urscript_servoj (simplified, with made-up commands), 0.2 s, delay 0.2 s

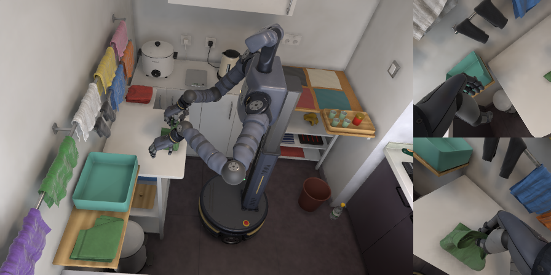R joints 31 4 -49 107 2 -100 45, 487 22 163, -6 -1 -100, 100 7 -6, 0, tips 15 37 125, 23 52 126, 4 52 126, -12 47 121, -27 49 109. L joints 64 72 -72 123 48 -66 59, 501 293 233, 0 0 -100, -100 -2 0, 56, tips 15 -12 125, 21 -82 126, 4 -82 125, -12 -83 122, -28 -85 109. Torso joints 849. Base. Camera 343 1236 1370, -4 -69 -73, -99 -5 9
right: servoj([0.5425, 0.0625, -0.8478, 1.8599, 0.0323, -1.7537, 0.7907])
right: rq_move(254)
right: set_thumb([0.015, 0.037, 0.125])
right: set_index([0.023, 0.052, 0.126])
right: set_middle([0.004, 0.052, 0.126])
right: set_ring([-0.012, 0.047, 0.121])
right: set_little([-0.027, 0.049, 0.109])
left: servoj([1.1118, 1.2492, -1.2607, 2.1493, 0.8390, -1.1598, 1.0250])
left: rq_move(107)
left: set_thumb([0.015, -0.012, 0.125])
left: set_index([0.021, -0.082, 0.126])
left: set_middle([0.004, -0.082, 0.125])
left: set_ring([-0.012, -0.083, 0.122])
left: set_little([-0.028, -0.085, 0.109])
set_torso([0.849])
set_base([0.000, 0.000, 0.0000])

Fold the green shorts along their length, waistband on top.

right: servoj([0.7062, 0.0640, -0.8689, 1.6033, 0.2620, -1.7079, 0.8263])
right: rq_move(255)
right: set_thumb([0.018, 0.065, 0.113])
right: set_index([0.020, 0.035, 0.118])
right: set_middle([0.005, 0.043, 0.121])
right: set_little([-0.027, 0.050, 0.109])
left: servoj([1.1109, 1.2505, -1.2609, 2.1498, 0.8389, -1.1582, 1.0249])
left: rq_move(106)
left: set_middle([0.003, -0.083, 0.125])
left: set_ring([-0.012, -0.082, 0.122])
